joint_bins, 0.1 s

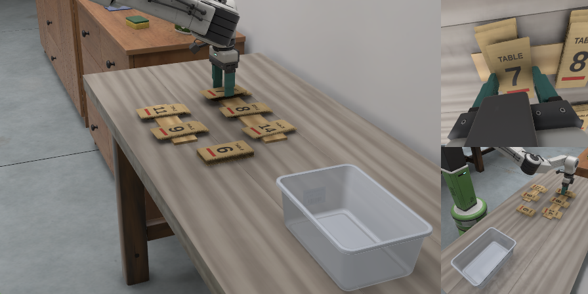R joints 3 65 -94 80 65 -82 77, 821 323 839, 0 0 -100, 6 -100 0, 65. Torso joints 485. Base. Camera 113 -1283 1498, 36 82 -44, 92 -40 0

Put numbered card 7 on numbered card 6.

142 126 123 146 124 125 133 170 128 128 128 128
